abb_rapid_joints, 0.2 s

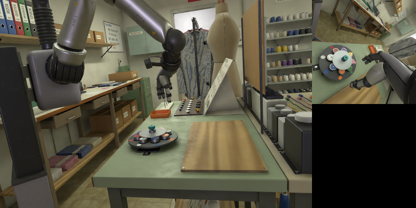R joints 165 24 -42 110 27 -65 -137, 336 -336 170, 0 1 -100, 26 96 1, 67, tips 12 0 104, 20 79 106, 5 79 106, -8 34 55. Torso joints 804. Base. Camera -76 -975 304, 49 85 -20, 85 -52 -11
MoveAbsJ [164.8,24.2,-41.6,110.2,27.3,-65.3,-136.8], vmax, fine, tool0;
g_MoveTo 66.7;
Set_thumb [12.1,-0.3,104.5];
Set_index [19.8,79.3,105.6];
Set_middle [5.0,78.7,105.5];
Set_ring [-8.1,33.9,55.3];
Set_torso [804.3];
Set_base [0.0,0.0,0.0];

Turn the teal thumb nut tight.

Stop;
